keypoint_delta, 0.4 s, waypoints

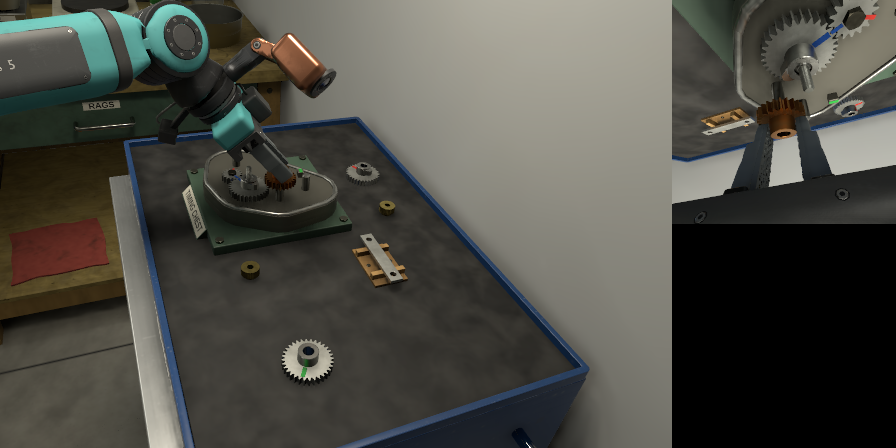R -45 404 669, 61 78 16, -25 0 97, 23. Camera 1467, 5 60 80, 100 -8 0

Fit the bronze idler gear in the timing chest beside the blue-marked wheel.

R500509501493501522505501477
